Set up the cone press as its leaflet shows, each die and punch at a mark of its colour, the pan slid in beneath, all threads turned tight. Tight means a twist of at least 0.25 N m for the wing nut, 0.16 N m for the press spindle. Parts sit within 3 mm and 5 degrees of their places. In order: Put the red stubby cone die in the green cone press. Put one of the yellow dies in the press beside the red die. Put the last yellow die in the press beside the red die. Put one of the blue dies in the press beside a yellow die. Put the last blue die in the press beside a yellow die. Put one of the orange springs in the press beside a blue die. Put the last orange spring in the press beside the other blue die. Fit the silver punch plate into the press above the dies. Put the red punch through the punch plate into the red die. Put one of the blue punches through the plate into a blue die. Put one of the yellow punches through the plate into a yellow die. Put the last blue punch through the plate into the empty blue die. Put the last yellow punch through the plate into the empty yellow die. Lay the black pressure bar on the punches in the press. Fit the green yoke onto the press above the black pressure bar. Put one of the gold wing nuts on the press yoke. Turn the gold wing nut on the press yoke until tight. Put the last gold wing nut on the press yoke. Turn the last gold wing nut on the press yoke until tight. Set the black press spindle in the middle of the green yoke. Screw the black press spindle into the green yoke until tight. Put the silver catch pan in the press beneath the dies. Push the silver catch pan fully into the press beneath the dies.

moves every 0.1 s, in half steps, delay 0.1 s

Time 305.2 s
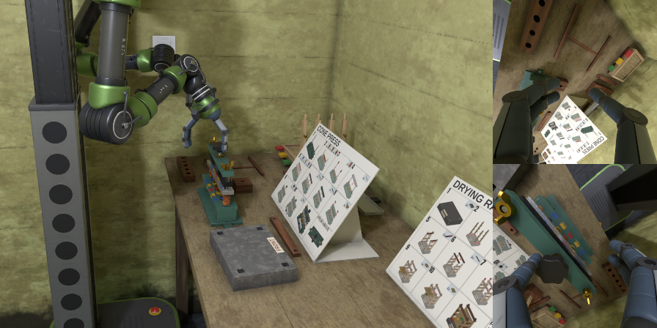C521 R475624603500600500404500528102t500439646i512558647m488558646e420588533 L471612670542591506570464562043t500531645i512470647m488470646e350574667

R456500505t500506500
R444500516
R444498538t500508501
R455498554t500506501
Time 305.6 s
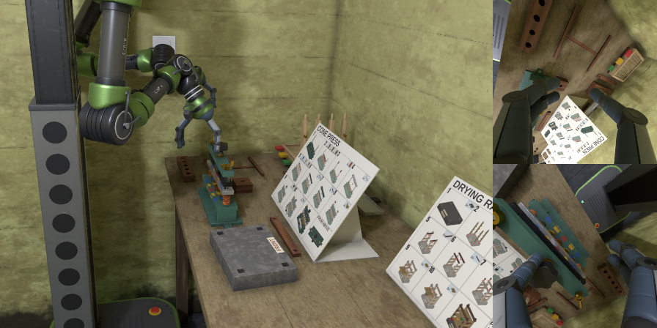C521 R469624603500600500404500528098t500443646i512558647m488558646e421587531 L471612670542591506570464562043t500531645i512470647m488470646e350574667

R478498567t500503500
R502498575t500501500
R527500565t500497500
R545500548t500495500
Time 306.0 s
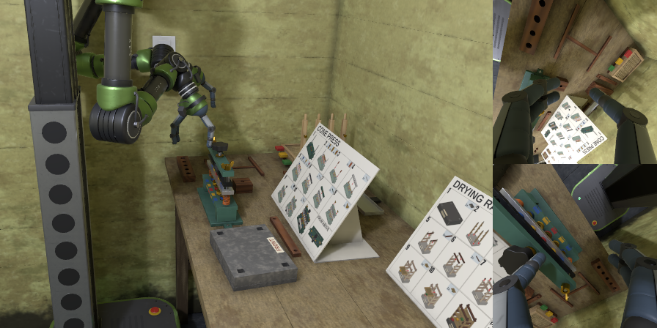C521 R465624613500600500404500528094t500447646i512558647m488558646e425589537 L471612671542591506570463562043t500531645i512470647m488470646e350574667

R559500524t500493499
R565498502t500492499
R566498486t500492498
R566498471t500487498
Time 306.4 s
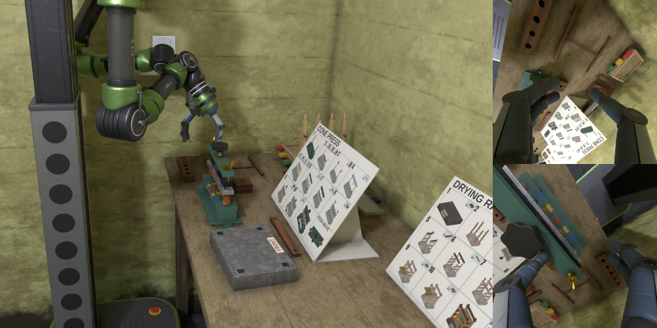C521 R473624618499600500404499527090t500451647i512558647m488558646e427590544 L471612671542591506570464562043t500531645i512470647m488470646e350574667

R564500453t500482497
R554500439t500485497
R534498451t500499500
Rt500504501
